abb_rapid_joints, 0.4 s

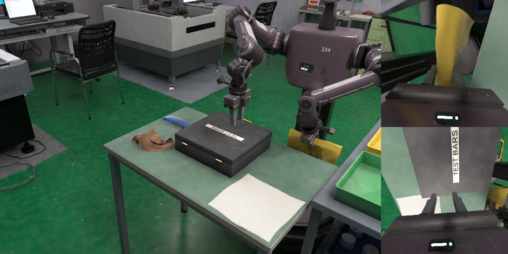R joints 121 16 -131 72 -72 42 58, 574 -158 209, -8 2 -100, -99 14 9, 40. L joints 99 17 -125 108 -64 36 77, 264 90 43, -61 9 -79, 78 -12 -61, 39. Torso joints 665. Base. Camera 1616 320 797, -73 -49 -48, -56 83 1
T_ROB_R: MoveAbsJ [121.0,16.0,-130.8,71.9,-72.4,41.9,58.4], vmax, fine, tool0;
T_ROB_R: g_MoveTo 39.9;
T_ROB_L: MoveAbsJ [99.4,16.9,-125.4,107.8,-64.4,36.1,76.6], vmax, fine, tool0;
T_ROB_L: g_MoveTo 39.0;
Set_torso [665.4];
Set_base [0.0,0.0,0.0];

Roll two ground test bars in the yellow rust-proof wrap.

T_ROB_R: MoveAbsJ [121.0,16.0,-130.8,72.0,-72.4,41.8,58.4], vmax, fine, tool0;
T_ROB_L: MoveAbsJ [99.6,16.0,-125.6,105.6,-64.3,34.5,75.8], vmax, fine, tool0;
T_ROB_L: g_MoveTo 31.4;
Set_base [-0.1,0.2,0.0];
